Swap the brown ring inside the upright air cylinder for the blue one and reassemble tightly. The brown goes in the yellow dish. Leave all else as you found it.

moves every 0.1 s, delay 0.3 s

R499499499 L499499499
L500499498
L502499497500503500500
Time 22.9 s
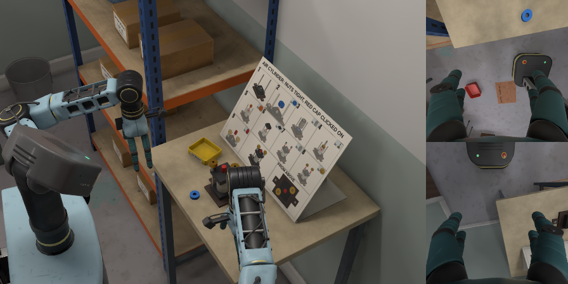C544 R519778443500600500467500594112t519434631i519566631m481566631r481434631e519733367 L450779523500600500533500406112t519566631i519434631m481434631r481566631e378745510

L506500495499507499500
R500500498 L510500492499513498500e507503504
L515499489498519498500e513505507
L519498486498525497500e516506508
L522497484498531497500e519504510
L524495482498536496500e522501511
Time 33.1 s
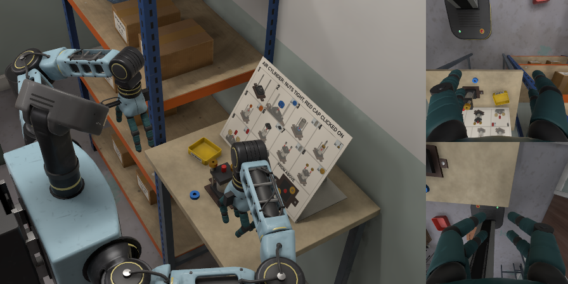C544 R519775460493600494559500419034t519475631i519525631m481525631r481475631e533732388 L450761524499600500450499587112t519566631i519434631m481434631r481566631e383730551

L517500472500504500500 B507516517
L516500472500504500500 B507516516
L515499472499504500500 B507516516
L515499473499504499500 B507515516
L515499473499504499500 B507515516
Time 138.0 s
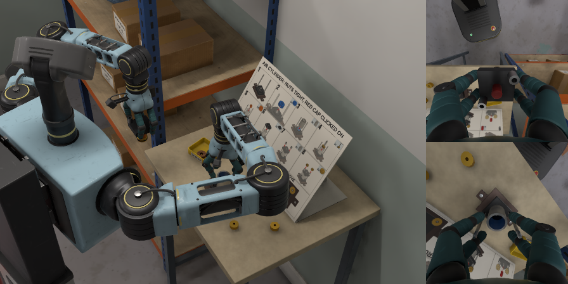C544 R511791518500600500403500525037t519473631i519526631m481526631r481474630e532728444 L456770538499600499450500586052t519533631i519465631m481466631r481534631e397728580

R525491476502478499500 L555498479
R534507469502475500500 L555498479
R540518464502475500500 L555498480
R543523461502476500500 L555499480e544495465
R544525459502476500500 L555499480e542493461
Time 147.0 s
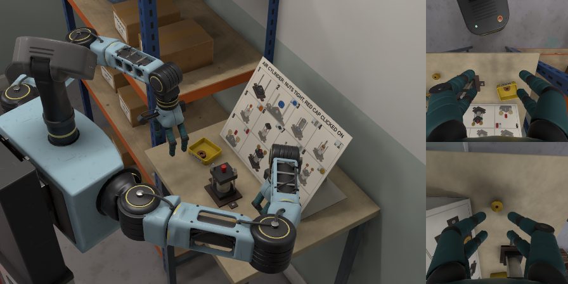C544 R544803489496600507416500446035t519475631i519525631m481525631r481475631e532734411 L471777532501600500451501587072t519544631i519456631m481456631r481544631e410730576

L460503512
L472502508
L485502504
hold
L497500500
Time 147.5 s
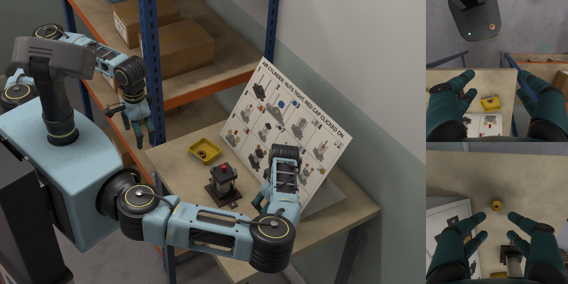C544 R544803489496600507416500446035t519475631i519525631m481525631r481475631e532734411 L448779540501600500451500587072t519544631i519456631m481456631r481544631e384731582

hold
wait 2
R499505499
R499512499
R499522499
R499527499
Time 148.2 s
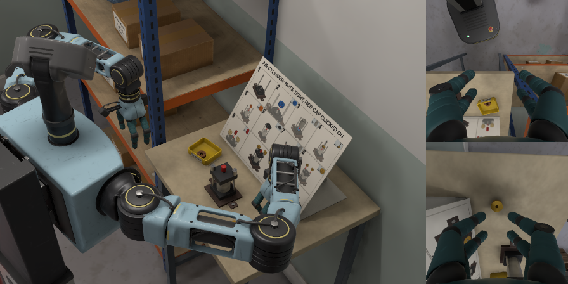C544 R544803489496600507416500446035t519475631i519525631m481525631r481475631e532734411 L446779541500600500451500587072t519544631i519456631m481456631r481544631e382731582

R499524500
R499517500t500506500i500495500m500495500r500506500
R499510500t500502500i500498500m500498500r500502500
Rt500507499i500490498m500490498r500510498
Rt500505500i500496500m500495500r500505500
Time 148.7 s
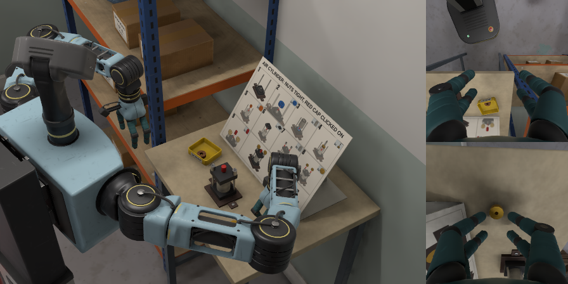C544 R544811489495600507415500447035t519475631i519525631m481525631r481475631e532736413 L446779541500600500451500587072t519544631i519456631m481456631r481544631e382731582

Ri500496500
Rt500499500i500502501m500497501r500503501
Rt500502499i500498500m500499500r500501500
Rt500508497i500488496m500490496r500510496
Rt500515495i500479492m500482492r500518492
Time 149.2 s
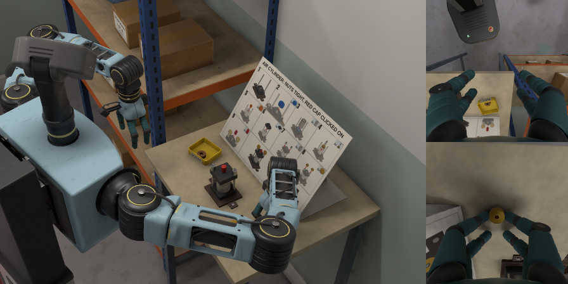C544 R544814489496600507416500446023t519481631i519520631m481518631r481483631e532737413 L446779541500600500451500587072t519544631i519456631m481456631r481544631e382731582

R499497500t500516494i500476490m500479490r500521490
R499491499m500486493r500514493
R498479500500497500500t500516494i500476489m500489495r500511494
R496465502500491500500
R491452508500485500500
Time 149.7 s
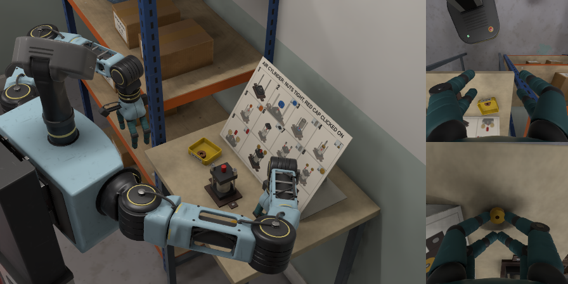C544 R544813489496600507416500446019t519483630i519518631m481506626r481495626e532737413 L446779541500600500451500587072t519544631i519456631m481456631r481544631e382731582

R483445516500479500500
R472445525500475500500
R463451533500472500500e506484532 Le500500501
R456458539500472500500e505483541
R453464542500473500500 Le500500500
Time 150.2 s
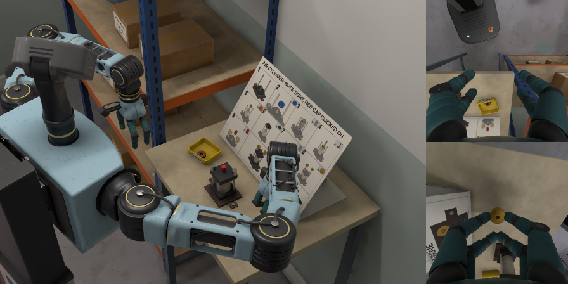C544 R541797492495600507426500433019t519484630i519518631m481506627r481495626e532733414 L446779540500600500451500587072t519544631i519456631m481456631r481544631e382731582

R453469541499474501500e501486550
R457472539500475501500e499491547
R463484532500477501500e497496542
R472499524501481500500
R482511515500486500500
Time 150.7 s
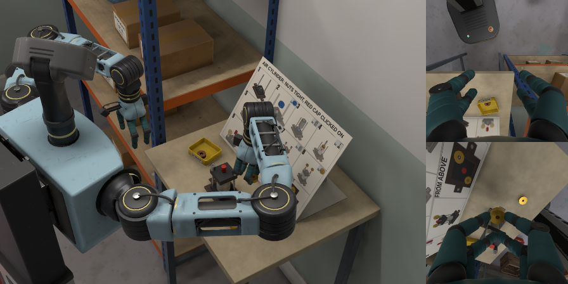C544 R523781509493600503458500409019t519484630i519518631m481506627r481495626e534726432 L446779541500600500451500587072t519544631i519456631m481456631r481544631e382731582

R491517507501491500500
R496515502
hold
hold
R499500499500500500500
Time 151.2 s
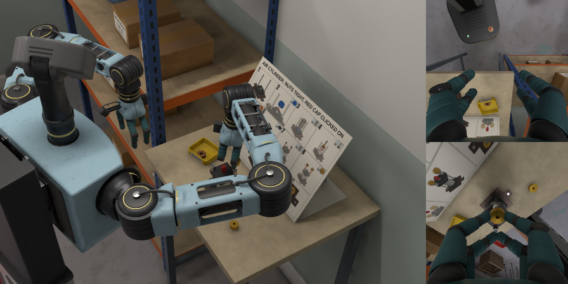C544 R514782517492600501480500402019t519484630i519518631m481506627r481495626e533727441 L446779541500600500451500587072t519544631i519456631m481456631r481544631e382731582

hold
hold
hold
hold
hold
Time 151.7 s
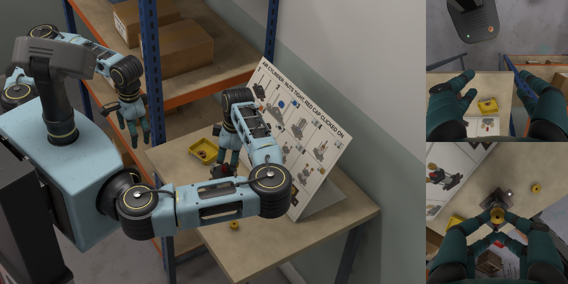C544 R514783517492600502481500402019t519484630i519518631m481506627r481495626e533728441 L446779541500600500451500587072t519544631i519456631m481456631r481544631e382731582

hold
R500500499
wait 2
R500500499
R501500499
R501502499
R500504500
R499506500
R499507500
R499506499
hold
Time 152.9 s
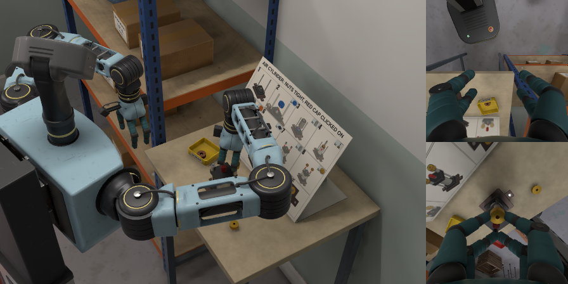C544 R514784517492600502481500402019t519484630i519518631m481506627r481495626e533728441 L446779541500600500451500587072t519544631i519456631m481456631r481544631e382731582

R499499499
R500499499
hold
hold
hold
hold
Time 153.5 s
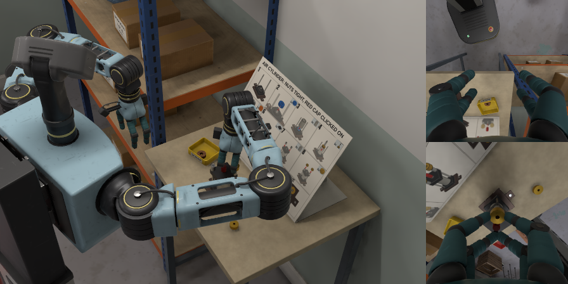C544 R514786517492600501481500402019t519484630i519518631m481506627r481495626e533729441 L446779541500600500451500587072t519544631i519456631m481456631r481544631e382731582

R500500499500502500500
R501500501500513500500
R502501503500528500500
R504501505500547500500
R506501507500562500500e500497499
R508501506500571500500
R510500505500575500500
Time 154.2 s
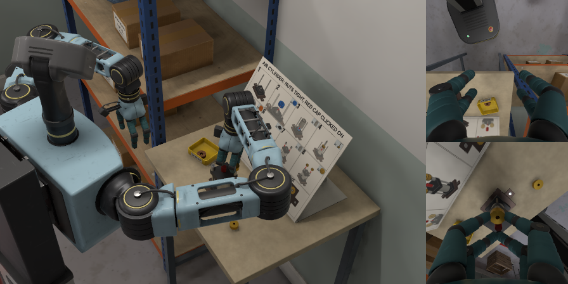C544 R515786518492600503456500410019t519484630i519518630m481506627r481495626e533729441 L446779541500600500451500587072t519544631i519456631m481456631r481544631e382731582

R511501502500576500500t499514494i501475489
R512501500500577499500e500497499
R512501498500576499500e500496499
R511500496500576499500e500496499
R510500493501576500500e500497499
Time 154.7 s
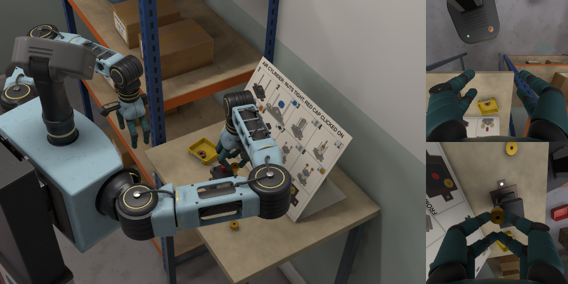C544 R519786521499600508400500495019t518484630i519519631m481506627r481495626e533728441 L446779541500600500451500587072t519544631i519456631m481456631r481544631e382731582

R509501491501576500500e500498499
R506501489500576500500e500498499
R504500488500576500500e500498500
R502500488499576500500e500499501
R500500487499576500500e500499501
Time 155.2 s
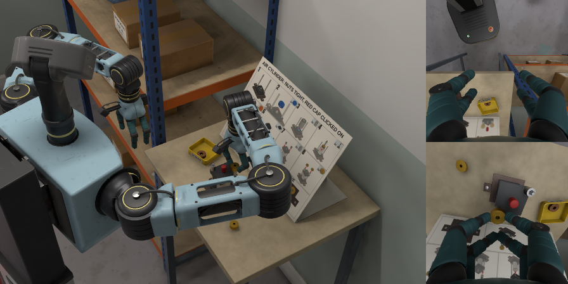C544 R523786518507600504451499587019t518484630i519519631m481506627r481495626e533727440 L446779541500600500451500587072t519544631i519456631m481456631r481544631e382731582

R497501488499576500500e499498503
R494501489500576499500
R492500490500576499500
R491500492500576500500
R489501494499576501500e500500501
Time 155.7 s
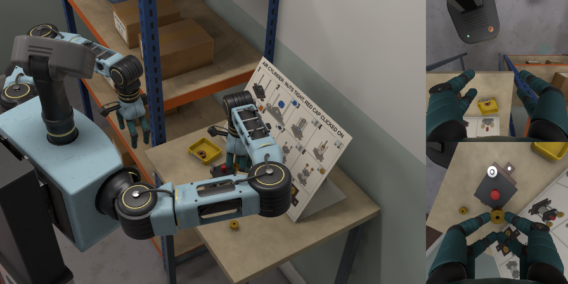C544 R523786513507600496555500583019t518483630i519518630m481506627r481495626e533726440 L446779541500600500451500587072t519544631i519456631m481456631r481544631e382732582

R488501497499576501500e500499501
R488500499499576500500e499498504
R489500501500575500500e500501501
R490500503500565500500e500500500
R493500503500550500500t501512496i500481492m500492496r500509496
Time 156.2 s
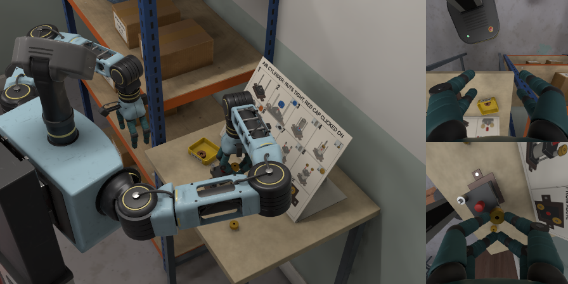C544 R518786512499600492599500488019t518483630i519518630m481506627r481495626e533726441 L446779541500600500451500587072t519544631i519456631m481456631r481544631e382731582

R498499500500520500500t500504499i500494498m500497499r500503499
R502497498500489500500t500499500i500501500m500501500r500499500
R506495496500459500500t500497500i500503500m500503500r500497500
R508493495500439500500t500496500i500505500m500505500r500495500e500499500
R510494496500429500500t500493500i500508500m500513502r500487502e500498500
